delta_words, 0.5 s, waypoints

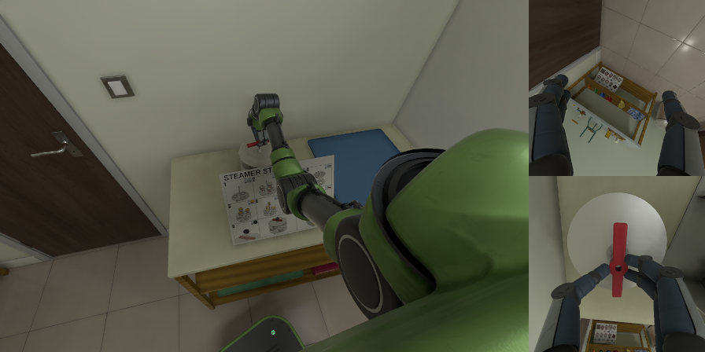R -23 683 739, 2 100 -1, 48 -1 -88, 18, tips 0 -17 145, 12 18 146, -12 16 146. L -759 700 22, -53 81 25, 31 46 -83, 126, tips 0 75 145, 12 -74 147, -12 -74 147. Base. Head -33 51. Camera 869, 0 78 62, 100 0 0

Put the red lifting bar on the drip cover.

R down 6 tipaway 0 close 15t500508497i500492498m500494498 L right 0 tipaway 0 B500500500 E499500
